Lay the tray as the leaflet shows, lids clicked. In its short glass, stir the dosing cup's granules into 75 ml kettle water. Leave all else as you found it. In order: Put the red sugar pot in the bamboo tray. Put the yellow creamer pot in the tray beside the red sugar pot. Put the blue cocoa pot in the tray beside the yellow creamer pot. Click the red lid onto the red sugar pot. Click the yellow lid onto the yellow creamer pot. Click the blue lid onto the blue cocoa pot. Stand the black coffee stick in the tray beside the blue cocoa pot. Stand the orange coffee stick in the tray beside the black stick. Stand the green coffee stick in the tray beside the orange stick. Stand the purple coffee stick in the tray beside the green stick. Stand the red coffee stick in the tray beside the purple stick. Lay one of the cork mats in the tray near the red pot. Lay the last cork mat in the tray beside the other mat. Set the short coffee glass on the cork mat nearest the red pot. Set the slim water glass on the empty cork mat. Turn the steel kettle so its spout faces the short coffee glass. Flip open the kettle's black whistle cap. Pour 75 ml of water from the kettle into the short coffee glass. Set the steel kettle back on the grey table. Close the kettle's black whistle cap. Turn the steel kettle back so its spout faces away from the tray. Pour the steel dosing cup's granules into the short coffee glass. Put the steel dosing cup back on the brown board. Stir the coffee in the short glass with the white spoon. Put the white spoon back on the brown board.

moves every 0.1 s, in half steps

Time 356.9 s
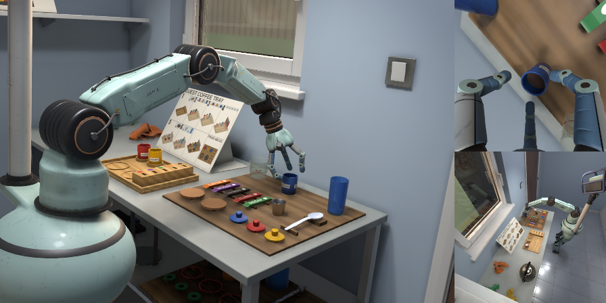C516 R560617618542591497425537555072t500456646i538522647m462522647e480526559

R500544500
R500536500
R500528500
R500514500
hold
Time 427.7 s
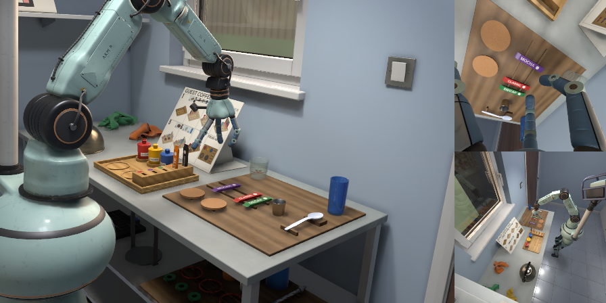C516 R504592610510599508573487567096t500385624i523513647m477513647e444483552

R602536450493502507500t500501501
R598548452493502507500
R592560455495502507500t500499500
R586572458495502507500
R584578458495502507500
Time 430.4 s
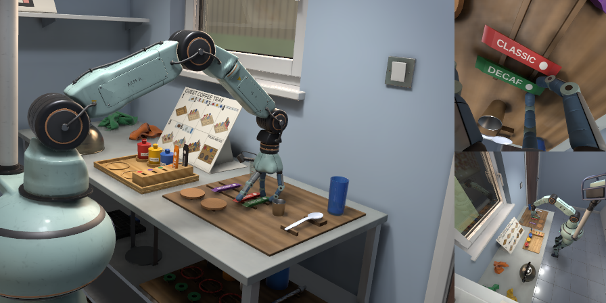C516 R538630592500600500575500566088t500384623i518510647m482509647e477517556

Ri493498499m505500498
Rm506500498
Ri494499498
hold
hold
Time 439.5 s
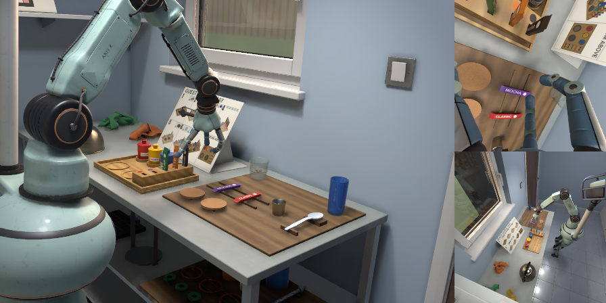C516 R491601622502593536579477556097t500384624i523513647m477513646e443483552

R594552493467488511500
R570544493476492506500
R532522497490496503500
hold
hold
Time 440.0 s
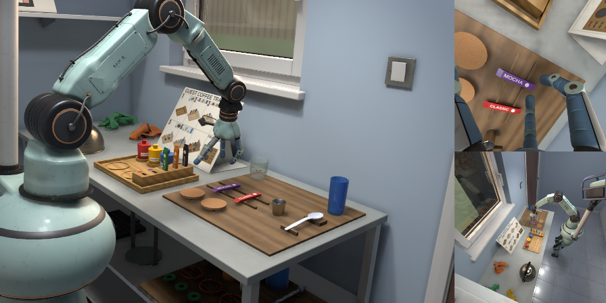C516 R503608620496597522577489563097t500384624i523513647m477513646e455495559

hold
hold
hold
R502498500514502499500
R504496498529504493500
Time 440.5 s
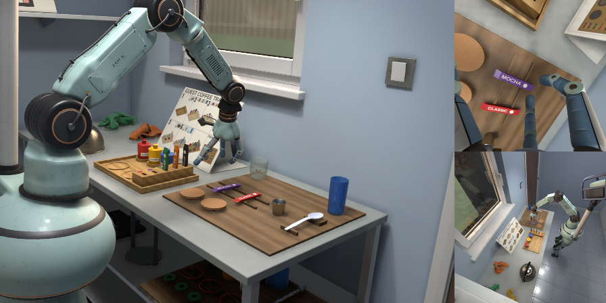C516 R503608621498596529577483561097t500384624i523513647m477513646e455494558

R508494495533504487500
R508492495528506481500
R508494497520506474500
R506496499511506469500
R506498499503506466500
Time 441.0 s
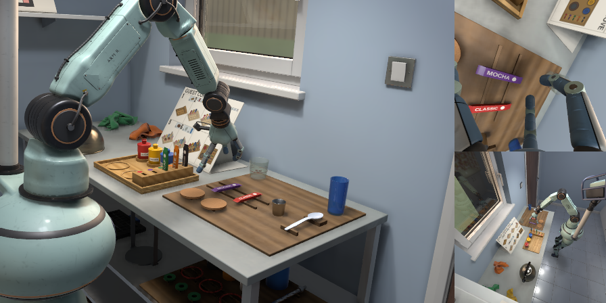C516 R506606621521586547573455551097t500384624i523513647m477513646e451488553

R506500497493506467500
R504502498487504473500
R504500502486504477500
R506500503484504479500
R506504503474506484500
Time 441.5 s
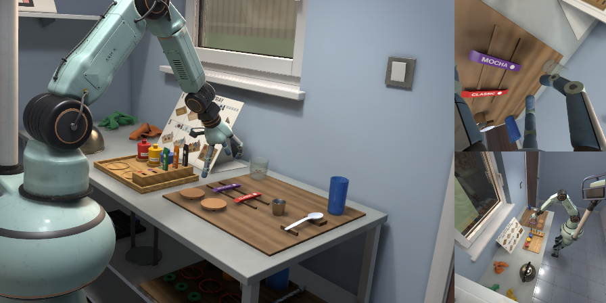C516 R508606620541583537563445554097t500384624i523513647m477513646e446487556

R506508501467508487500
R504512502461508496500
R506514503464508503500
R510514503469508513500
R510514501474506521500
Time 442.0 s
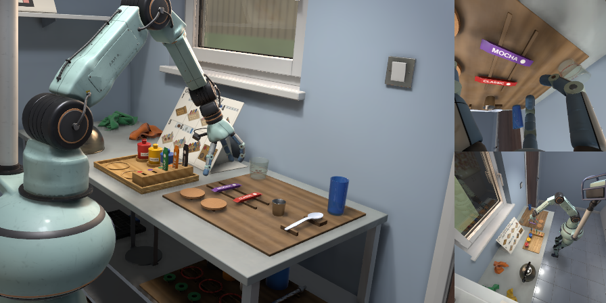C516 R511610620542591505568465565097t500384624i523513647m477513646e446493565

R508516501481504528500
R508516501487504533500
R510514501493502535500
R510514501499500536500
R508514499503500536500
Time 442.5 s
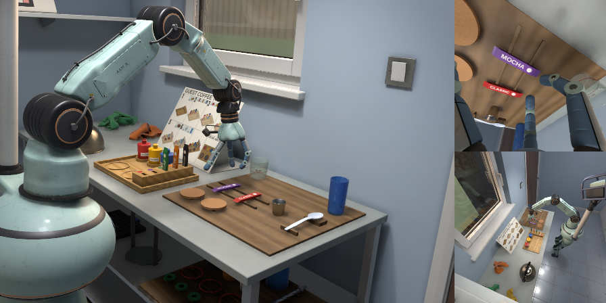C516 R512614620512599497575493565097t500384624i523513647m477513646e455503568

R508510499507498531500
R506506501506498520500
hold
hold
hold
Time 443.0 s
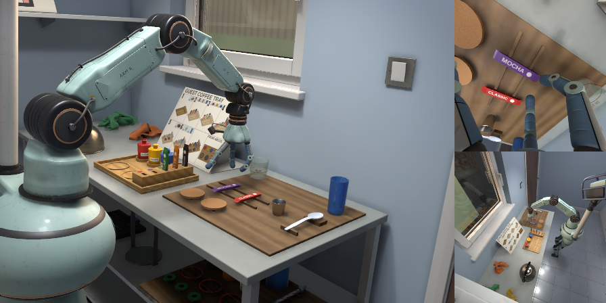C516 R513615620500600500575500566097t500384624i523513647m477513646e461508567

R504534496500506500500
R506566495500510500500
R506564497
R502542500502502498500
R500530498
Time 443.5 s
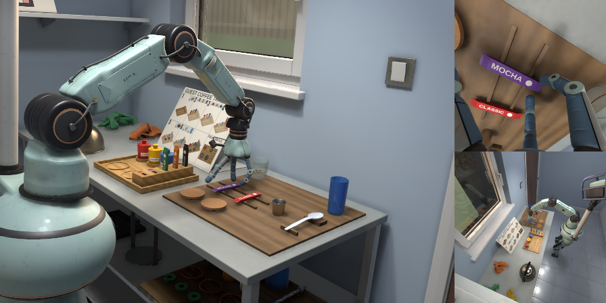C516 R514628620500600500578500562097t500384624i523513647m477513646e464514570

R498526498
R500516500
hold
hold
R500500500
Ri493496500m507496500
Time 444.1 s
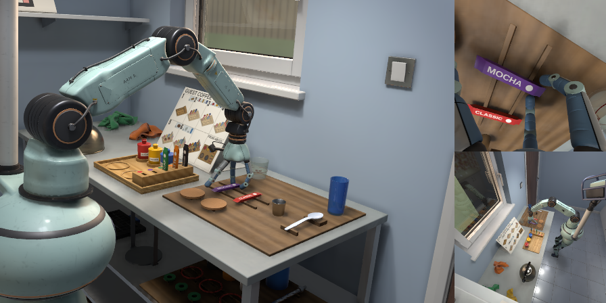C516 R514631619501600500578499562097t500384624i523513647m477513646e464516570

hold
hold
hold
Ri497499499m503499500
Ri496499498m504499500
Ri495499497m505499499
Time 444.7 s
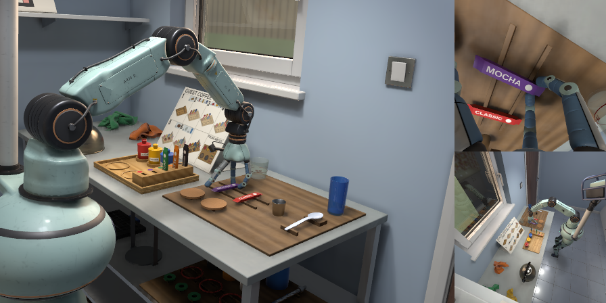C516 R514631620501600500578499562088t500384624i518510647m482510647e464516570

Ri494499497m505499499
Rm506499498
Ri495500498m506500497
hold
hold
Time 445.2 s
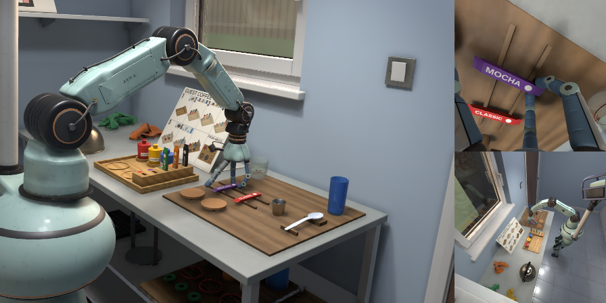C516 R514631620501600500578499562087t500384624i517509646m484509647e464516570

R498480498495502507500t500501501i499500500m499500500
R496458496491502513500
R491444493489500513500
R485440487489498513500t500501501i499500500m501500500
R476444482491500513500
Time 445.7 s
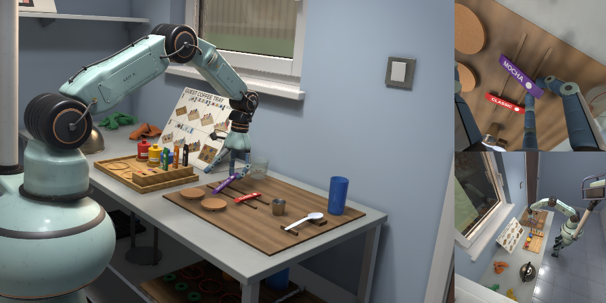C516 R511620618491599493578511562087t500385625i517509646m482510647e464513569

R470450477491500511500
R467456473491500511500
R465466473491500511500
R470472477491500509500
R476474480493500509500
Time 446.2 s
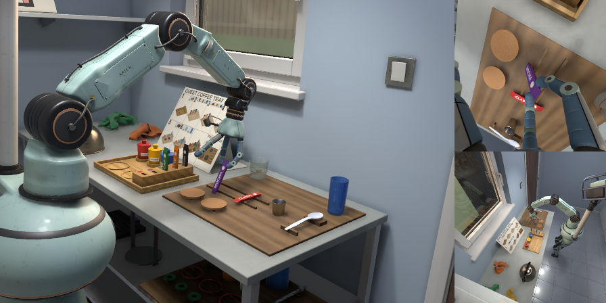C516 R502609611482597485576523560087t500386625i517510647m482510647e460506566

R485470487495500507500
R491468493496500504500
R496480496
hold
R500500500
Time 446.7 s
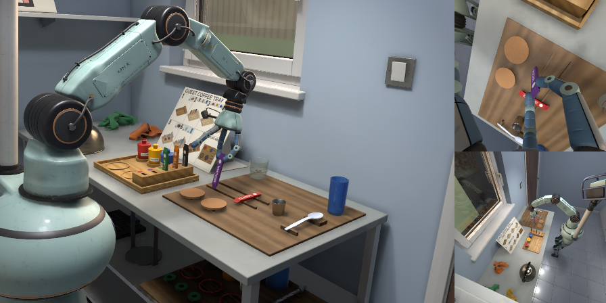C516 R500603608479596483575527560087t500386625i517510647m482510647e459503565

hold
R496494498t500498499
R466472483502498498500
R434446466505498493500
R420432458507498491500t500501501
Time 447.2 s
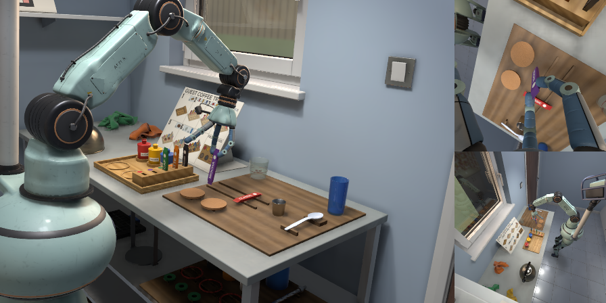C516 R495599606480597484575526561088t500384624i517510647m482510647e452494560

R416432460505498491500
R409446473505498491500
R398460488505496491500
R394482508505496493500
R394500528505498493500
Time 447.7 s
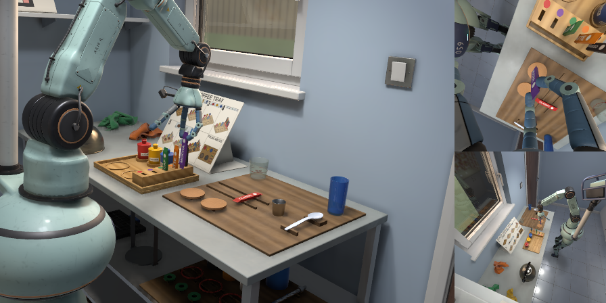C516 R470585599490599490576514564088t500385625i517510647m482510647e432476546

R402516550505498493500
R414524565505498493500
R423530574505498493500
R433532573507496493500
R460520546
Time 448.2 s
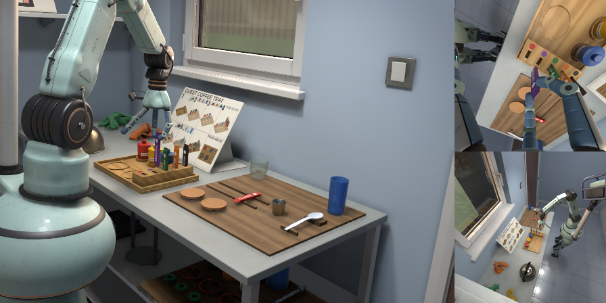C516 R444591617498600495575505567088t500385625i517510647m482510647e423477554

R488506517
R500500502
hold
R502502498502500502500
R509506491509502507500
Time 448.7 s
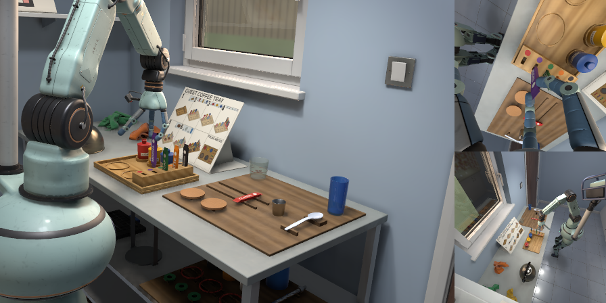C516 R442592619498600497574504567088t500385625i517510647m482510647e423477555

R517510484517502514500
R520512480522502516500
R520512482522502516500
R513514489
R506514495504500502500
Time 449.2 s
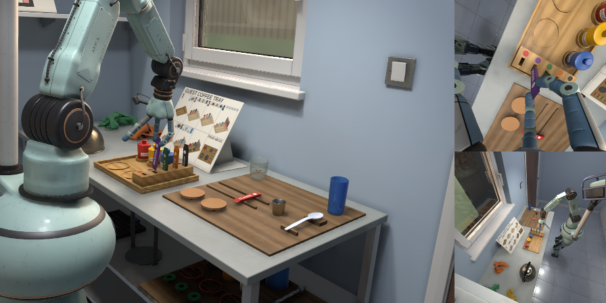C516 R447595615486598513575502566088t500385625i517510647m482510647e427476549

R502512498
R502508496498500500500
R494506505491500493500
R485506515483500486500
R478508524478500482500
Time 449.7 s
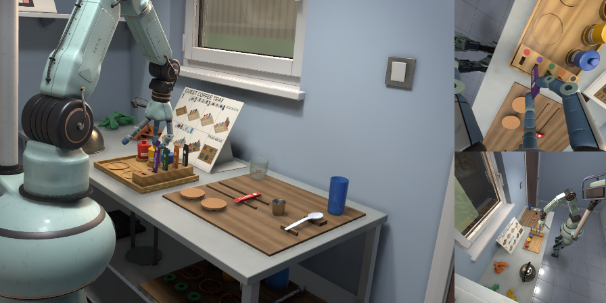C516 R446597615489599509575502566088t500385625i517510647m482510647e426477553

R480510524480500482500
R489506515489500487500
hold
hold
hold
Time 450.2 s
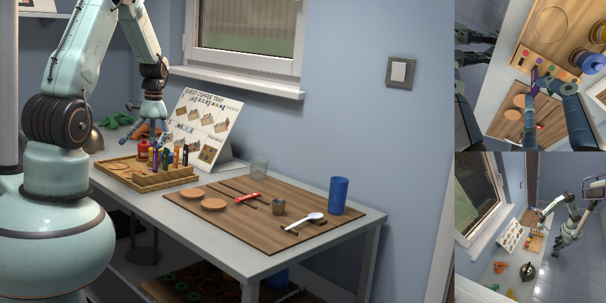C516 R443599619500600497575502566088t500385625i517510647m482510647e424479558

R498514500
R498528500
R500534500
R500532500
R500520500
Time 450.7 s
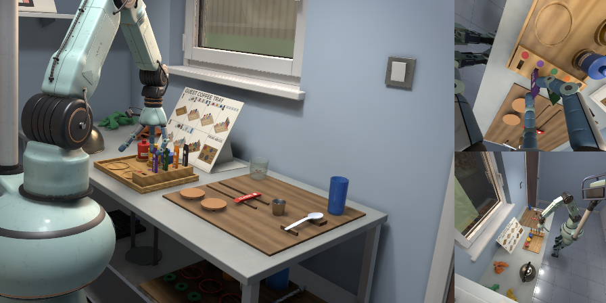C516 R443605619500600497575502566088t500385625i517510647m482510647e425482562

hold
hold
hold
Rt500499499i508505500m494503500
Ri509505499m491505500
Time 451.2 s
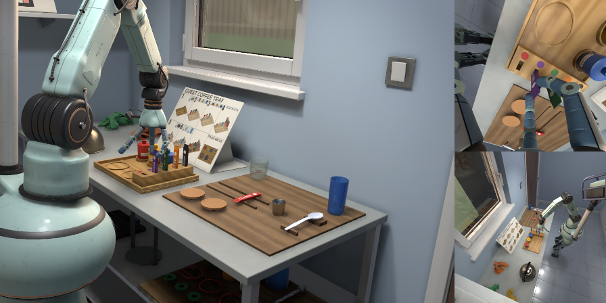C516 R443606619500600497575502566092t500385624i520512646m479511647e425482562

Ri509505499
Ri502501500m498502500
Rt500501501i499499501m502500500
Ri497499501
hold
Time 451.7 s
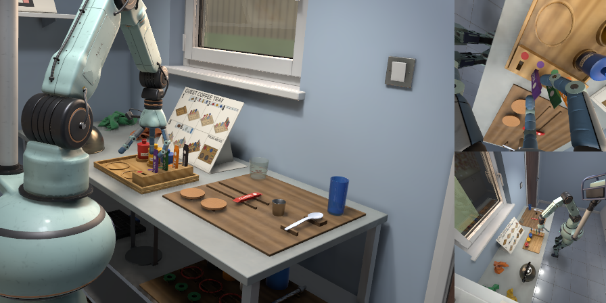C516 R443606619500600497575502566097t500385625i523514647m476514647e425482562

hold
hold
R500472500
R502444500
R516426496t500499500
R535426493
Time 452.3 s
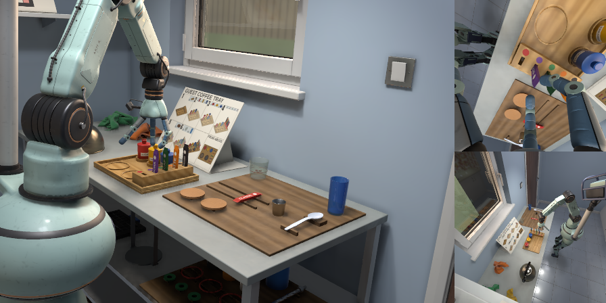C516 R444596619500600498575502566096t500385625i523514647m477514647e424478556

R571454485
R605482480500500500500t500501501
R618500477t500501501
R622502474502500500500t500501500
R622502474t500499500
